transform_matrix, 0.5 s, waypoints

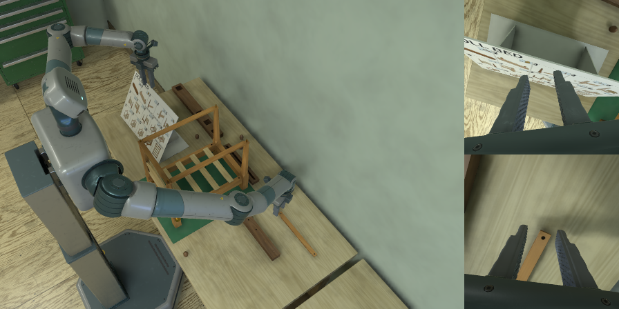R 728 -340 803, 0 0 -100, 96 29 0, 42. L 502 478 1081, 0 0 -100, 48 -88 0, 36. Base. Camera 13 -954 2448, 35 49 -80, 83 -56 2
right matrix: -0.294 0.956 -0.002 0.728 0.956 0.294 0.001 -0.340 0.001 -0.002 -1.000 0.803; gripper: 0.042
left matrix: 0.876 0.482 0.000 0.502 0.482 -0.876 -0.005 0.478 -0.003 0.004 -1.000 1.081; gripper: 0.036
base: 0.000 0.000 0.000

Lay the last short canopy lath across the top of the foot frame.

right matrix: -0.295 0.956 0.000 0.726 0.956 0.295 0.002 -0.341 0.002 0.000 -1.000 0.804
left matrix: 0.876 0.482 0.000 0.500 0.482 -0.876 -0.004 0.477 -0.002 0.004 -1.000 1.083
base: 0.012 0.008 -0.029
